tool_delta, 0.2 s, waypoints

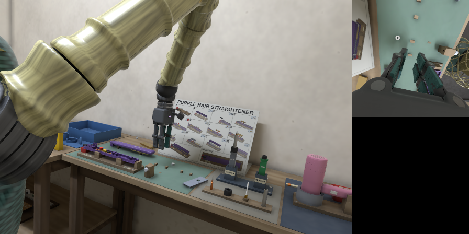R -32 270 955, 0 100 -1, -57 -1 -82, 26. Base. Camera 368, 2 16 99, 99 -10 0

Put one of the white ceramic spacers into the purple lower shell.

R546468514500500505500 B500500500
